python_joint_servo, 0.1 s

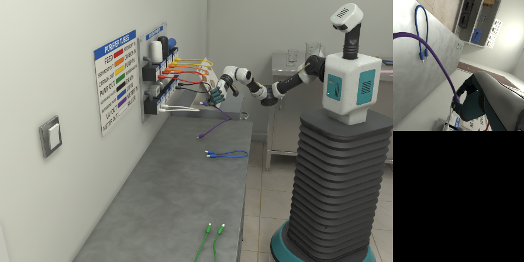R joints 23 46 120 64 -60 -79, 578 -311 1035, 88 -14 -45, 14 99 -4, 2, tips 15 35 123, 16 59 124, 7 45 63, -10 43 56, -22 42 51. Torso joints 296. Base. Camera 1415 1257 1668, -41 -82 -40, -90 45 0
arm.servo_j([0.398, 0.809, 2.092, 1.118, -1.044, -1.381])
arm.gripper.move(0.002)
arm.move_thumb(0.015, 0.035, 0.123)
arm.move_index(0.016, 0.059, 0.124)
arm.move_middle(0.007, 0.045, 0.063)
arm.move_ring(-0.010, 0.043, 0.056)
arm.move_little(-0.022, 0.042, 0.051)
torso.move(0.296)
base.move(0.000, 0.000, 0.000)

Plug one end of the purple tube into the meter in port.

arm.servo_j([0.382, 0.747, 2.127, 0.965, -0.858, -1.168])
arm.gripper.move(0.000)
arm.move_thumb(0.021, 0.068, 0.106)
arm.move_index(0.023, 0.027, 0.106)
arm.move_ring(-0.011, 0.044, 0.055)
arm.move_little(-0.022, 0.041, 0.051)
